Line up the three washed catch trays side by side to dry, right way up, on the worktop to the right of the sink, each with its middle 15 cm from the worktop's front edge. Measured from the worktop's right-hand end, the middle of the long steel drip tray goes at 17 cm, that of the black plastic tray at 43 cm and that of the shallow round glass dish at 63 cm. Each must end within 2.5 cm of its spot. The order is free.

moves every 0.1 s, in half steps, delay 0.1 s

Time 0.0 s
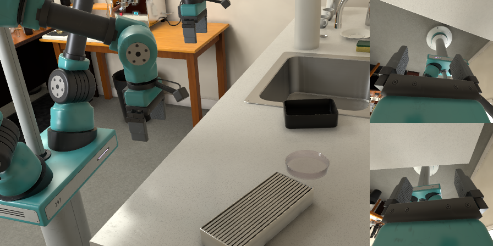C529 R468628481499600500465500406094 L500613597500600500465500406094

hold
R514506493500502500500
R535516482500506500500
R559528472500510500500
R577536465500514500500
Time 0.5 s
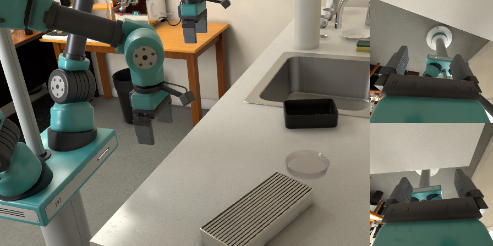C529 R476632478499600500461500408094 L500613597500600500465500406094

R588542458500518500500
R589542456500520500500
R592542455499522497500
R589540456499522497500
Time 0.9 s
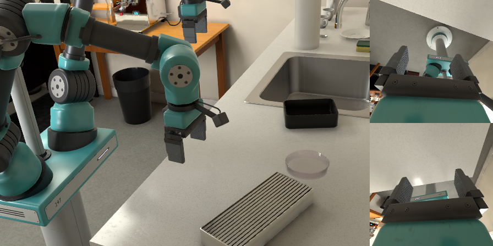C529 R495641468499600500448500415094 L500613597501600500465500406094

R588540458500520500500
R591542457500520500500
R588540458499518497500
R583538460499516497500
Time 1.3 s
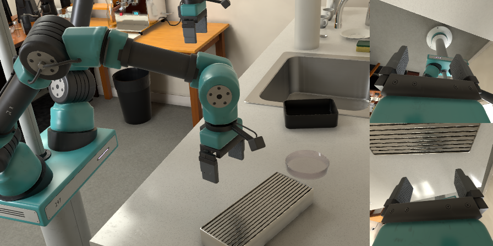C529 R514649459500600501436500423094 L500613597501600500465500406094

R571534464498514499500
R551524475498510499500
R532514485
hold
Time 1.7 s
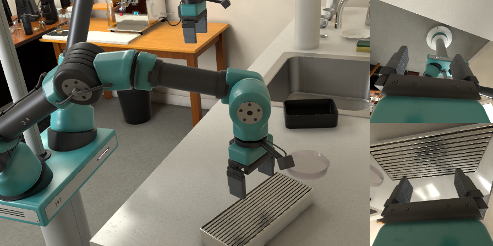C529 R525655454500600500430500428094 L500613597500600500465500406094

hold
hold
R502504501
R505520498
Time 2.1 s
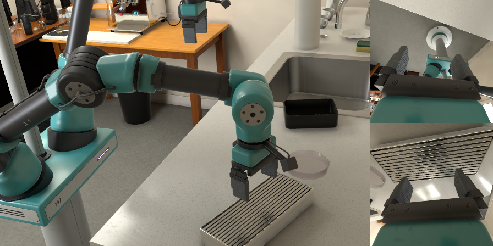C529 R526655453500600500430500428094 L500613597500600500465500406094

R508538497
R506548496
R505552498
R503548497
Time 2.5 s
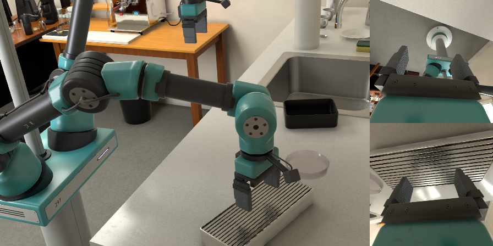C529 R527664453500600500430500428094 L500613597500600500465500406094

R503538499
R503530499
R502524501
R500518500
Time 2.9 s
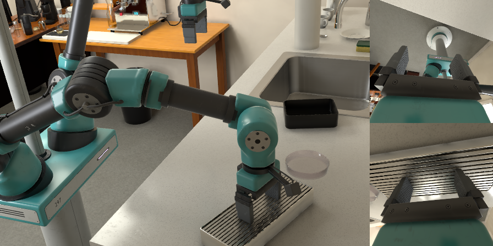C529 R528670452500600500430500428094 L500613597500600500465500406094

hold
hold
R490518503500498500500
R477518508500496500500
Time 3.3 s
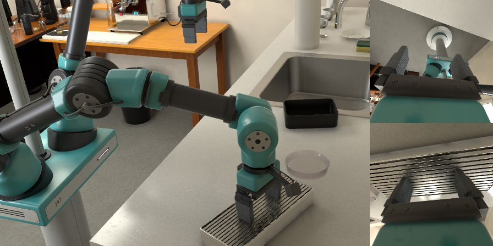C529 R527670452500600500431500428094 L500613597500600500465500406094

R462518513500492500500
R452518517500490500500
R445518519502490501500
R442518520502488501500
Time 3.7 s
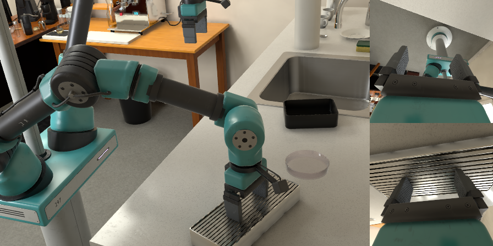C529 R519670455500600500435500424094 L500613597500600500465500406094

R439518523500488500500
R434518523500488500500
R430518523502486501500
R427518524502484501500
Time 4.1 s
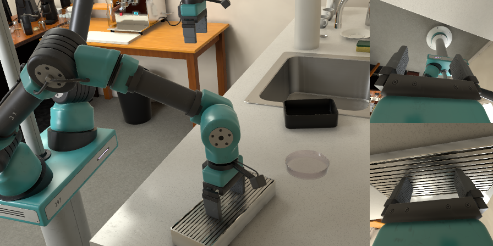C529 R507670459500600499442500419094 L500613597500600500465500406094

R427518526502484501500
R427518526502486501500
R427518526502486501500
R427518526500486500500
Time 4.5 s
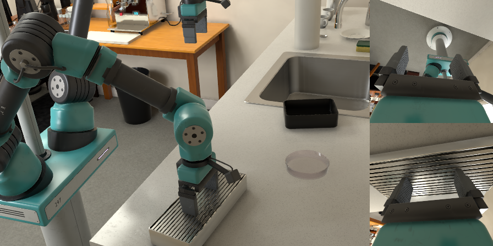C529 R491670465500600500453500412094 L500613597500600500465500406094

R436518524500488500500
R447518519502490501500
R468518511
hold
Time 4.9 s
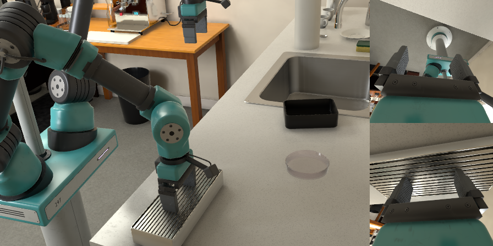C529 R481670468500600500459500409094 L500613597500600500465500406094

R495518502
hold
R495516502 L504502500500500500460
R490498504 L523514496500498500460
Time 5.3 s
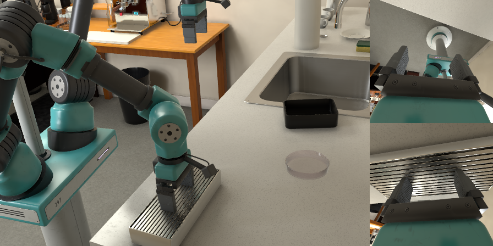C529 R481670468500600500459500409094 L501613597500600500465500406093

R482476508501500498500 L545528490499496497460
R477444510500498496500 L565542488500496496460
R469422511498496495500 L581550486500494496465
R465420512498496495500 L589556484498492495500
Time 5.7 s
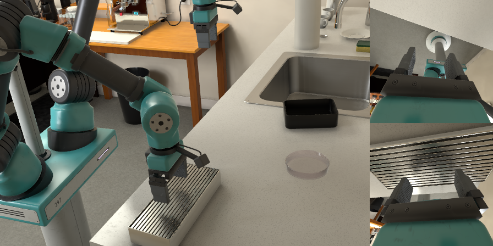C529 R476660470502600499461500408094 L514621594502600500469501405057

R462420513499494493500 L589554484499492493500
R461424512499494493500 L589556482499492493500
R462434513498496495500 L589556482499492493500
R473450508497498497500 L590556485499492493500
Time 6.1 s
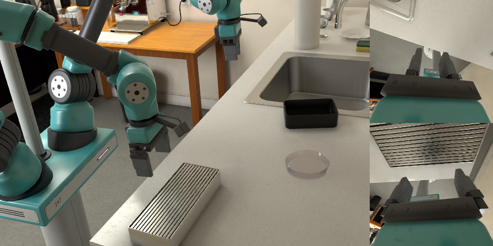C529 R468644473507600498464500407094 L533633590507600499474500403040

R481464505 L590554485499490491500
R492482503 L589554482499490491500
R497494501 L589554482499492493500
L591556483499492493500
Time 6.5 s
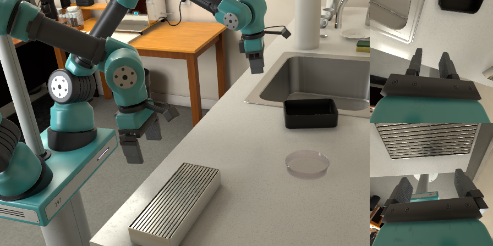C529 R465639474508600497465500406094 L552645587512599498481501402040

L589556484499492493500
L584552485499492493500
L580548485498494495500
L565540490498496495500
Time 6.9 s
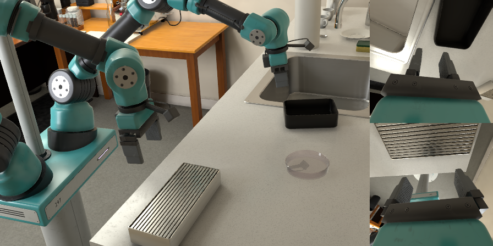C529 R465639474508600497465500407094 L571657583515599498486500401040

L544528492
L524512495501498498500
hold
hold
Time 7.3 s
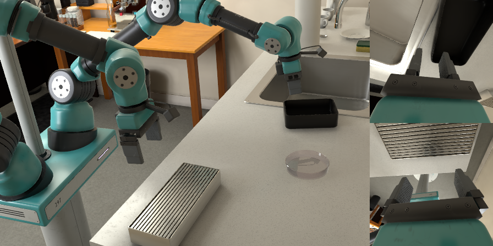C529 R465639474508600497465500407094 L577660582517599498488500401040

hold
L517510494
L537522489
L541538489
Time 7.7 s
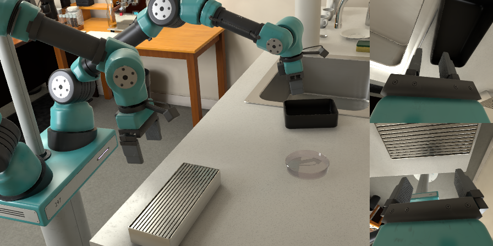C529 R465639474508600497465500407094 L580662581517599498488500401040

L533544492
L524548495
L514544497498500499486
L507532499
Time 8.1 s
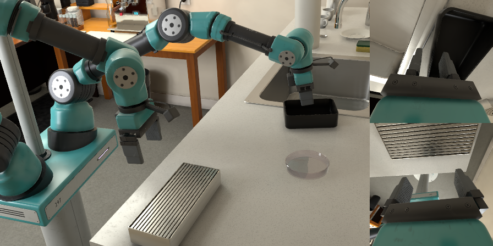C529 R465639474508600497465500406094 L586672580517599498488500401040

L504524500
hold
L500504500
hold
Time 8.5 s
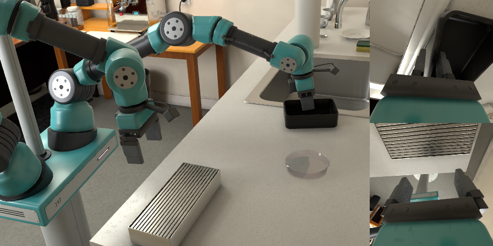C529 R465639474508600497465500407094 L587675580517598497488499401026

hold
hold
hold
L500500500502500501474
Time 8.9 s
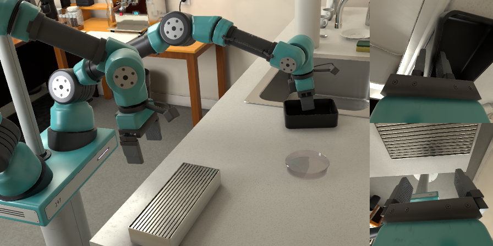C529 R465639474508600497465500407094 L587675580517598497488499401026

hold
L500500500500500500500
L500500500
hold
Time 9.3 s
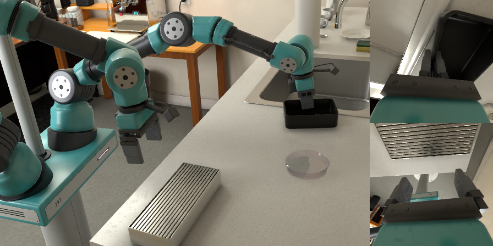C529 R465639474508600497465500407094 L587675580517599498488500401005

hold
L500488500
L497468501
L491454501
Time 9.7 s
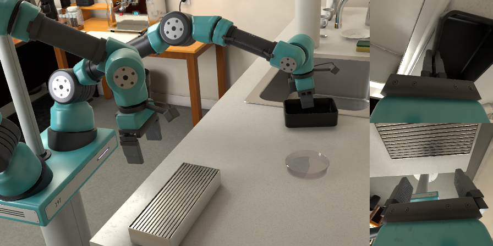C529 R465639474508600497465500407094 L587673580517599498488500401004

L487454501
L487468501
hold
L500496500
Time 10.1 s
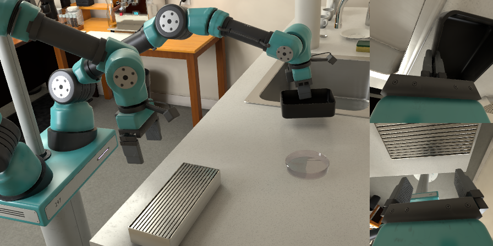C529 R465639474508600497465500407094 L584666580517599498488500401004

hold
L500498500
L486498492
L464498477498504499500
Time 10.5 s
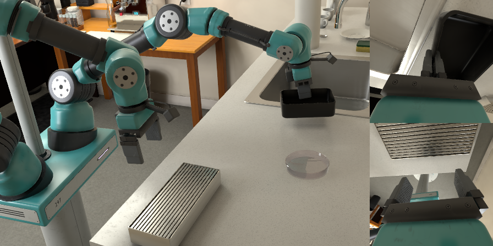C529 R465639474508600497465500407094 L583666579517599498488500401004

L438496462498508499500
L418496452500510500500
L409496443500512500500
L407498443499514502500
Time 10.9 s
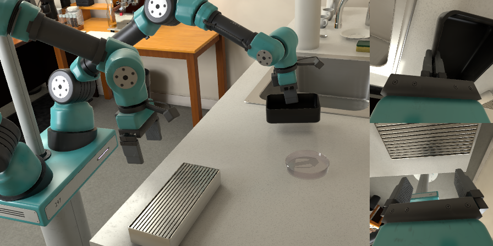C529 R465639474508600497465500407094 L567666569518598497480500402004

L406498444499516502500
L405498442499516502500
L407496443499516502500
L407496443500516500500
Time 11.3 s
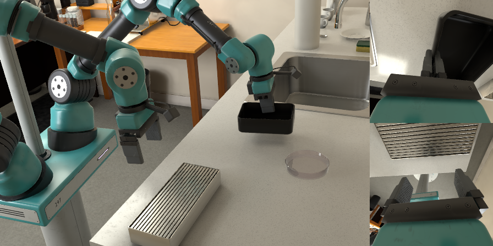C529 R465639474508600497465500407094 L546665557516599495469500405004

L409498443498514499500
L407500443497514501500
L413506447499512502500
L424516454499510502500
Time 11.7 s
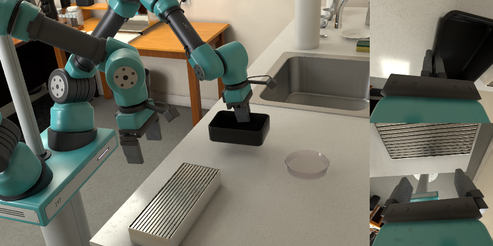C529 R465639474508600497465500407094 L526666545516598493459500409004

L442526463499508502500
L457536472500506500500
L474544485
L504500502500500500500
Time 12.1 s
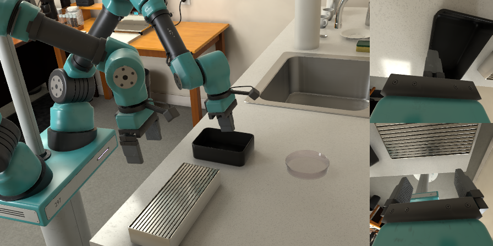C529 R465639474508600497465500407094 L516668539516598492455500411000

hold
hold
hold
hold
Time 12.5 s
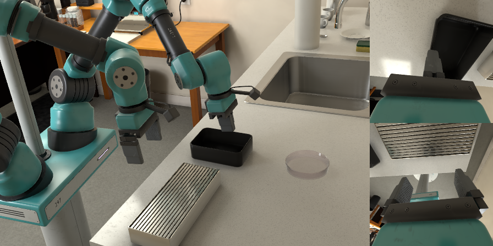C529 R465639474508600497465500407094 L518668540516598492455500411000

L502502501500500500530
hold
hold
hold
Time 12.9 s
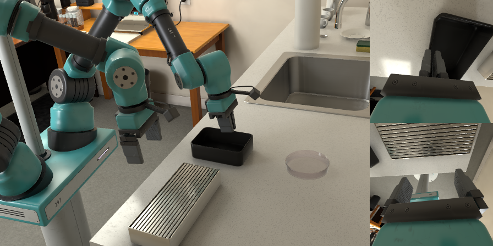C529 R465639474508600497465500407094 L518668540516598492455500411013

hold
hold
hold
L498516504
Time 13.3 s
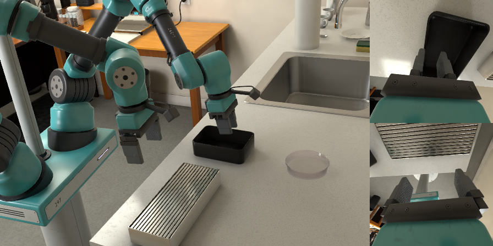C529 R465639474508600497465500407094 L518668540516598492455500411030

L496536505
L493550506
L493560508
L492564510498500504500
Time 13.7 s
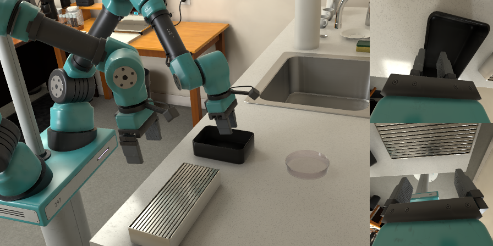C529 R465639474508600497464500407094 L518668540518598493455502411030

L502500501500500500500
hold
hold
hold
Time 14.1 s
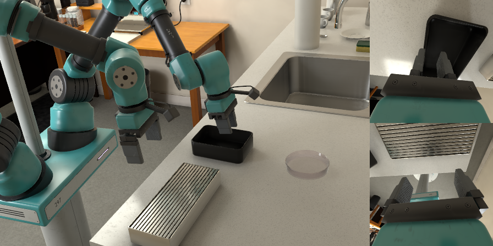C529 R465639474508600497465500406094 L518668540518598494455503411030

hold
L499488497497502503500
L499476502496502505500
L500476517
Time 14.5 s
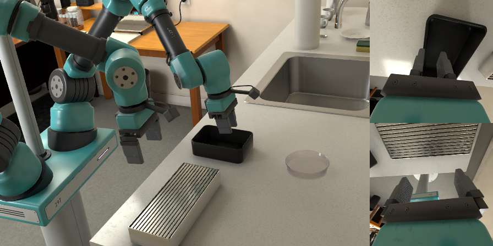C529 R465639474508600497465500407094 L518666540516598492454500411030

L501490530497500501508
L501512524
L501530513500500500500
L500540504
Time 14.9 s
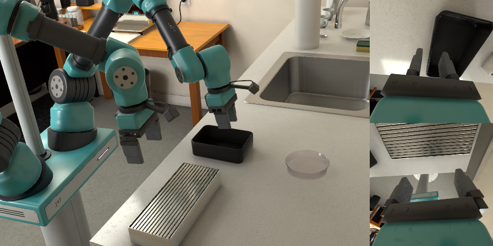C529 R465639474508600497465500407094 L518668545515598491454499411038

L501542503500500500490
L501534498
L500524500
hold
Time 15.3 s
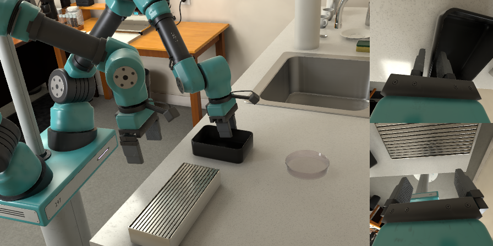C529 R465639474508600497465500407094 L518675545515598491454499411028

L500504500
hold
hold
hold
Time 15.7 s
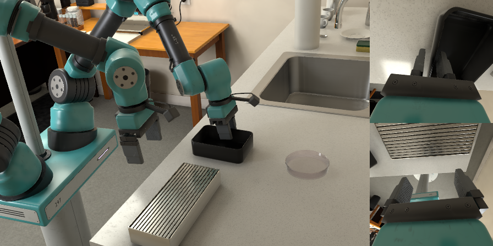C529 R465639474508600497465500407094 L518676545515598491454499411028

hold
L500500500500500500472
hold
hold
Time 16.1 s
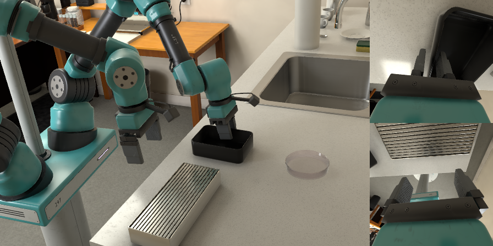C529 R465639474508600497465500407094 L518676545515598491454499411018

hold
hold
hold
L499492497
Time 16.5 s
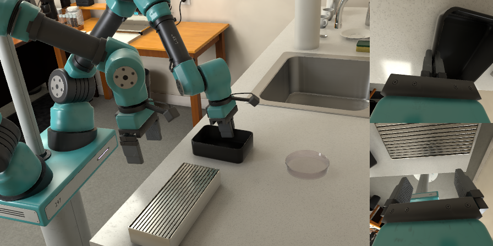C529 R465639474508600497465500407094 L518676545515598491454499411004

L498480495
L493478484
L489488469500498500500
L488500467
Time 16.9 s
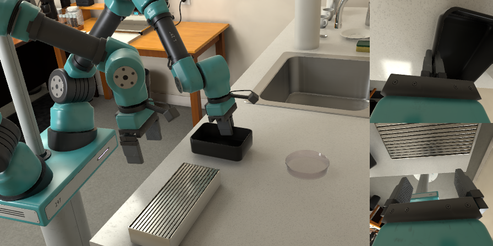C529 R465639474508600497465500407094 L516673541516598492454500411004

L492512477
L497518490
L499516497
L500508500
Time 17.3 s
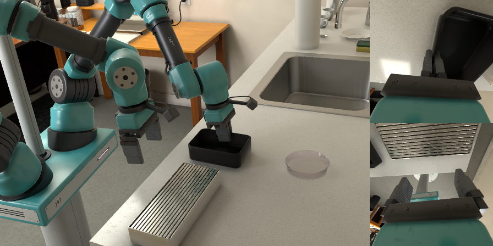C529 R465639474508600497465500406094 L515676538516598492454500411004

hold
hold
L500504500500498500524
hold
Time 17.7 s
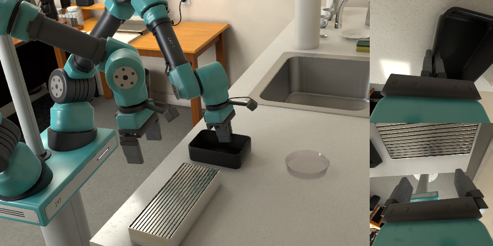C529 R465639474508600497465500407094 L515676538516598491455499411004

hold
hold
hold
hold
